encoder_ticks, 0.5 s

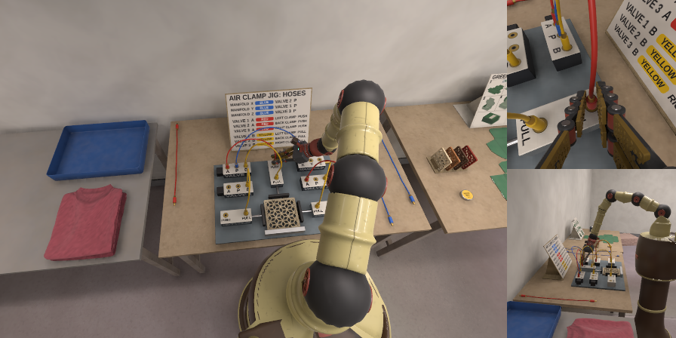R joints 31 67 10 87 75 50 22, 641 -126 88, 37 64 -67, 86 -50 -1, 15. Torso joints 433. Base. Camera 41 169 1109, 49 -15 -86, -29 -96 0
2399,2812,2157,3038,2902,2616,2294,15,433,0,0,2048

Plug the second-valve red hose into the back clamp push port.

2393,2822,2160,3031,2909,2605,2292,0,432,0,0,2048
